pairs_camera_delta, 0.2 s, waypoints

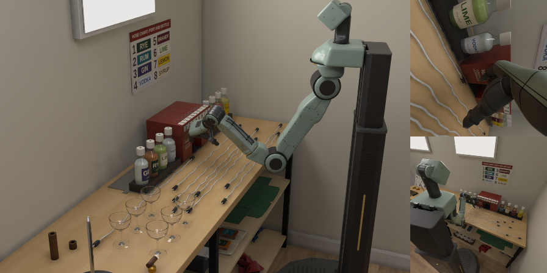R -7 25 2697, 29 50 82, -92 -10 38, 75, tips 20 -8 149, 20 120 150, 8 52 89, -14 48 80. Base. Camera 1125, 0 -93 -37

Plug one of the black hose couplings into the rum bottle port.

position x=+0 y=+19 z=+7 grip=-1 thumb thumb_x=+0 thumb_y=+0 thumb_z=+0 index index_x=+0 index_y=+0 index_z=+0 middle middle_x=+0 middle_y=+0 middle_z=+0 ring ring_x=+0 ring_y=+0 ring_z=+0 | base forward=+0 left=+0 turn_left=+0.0
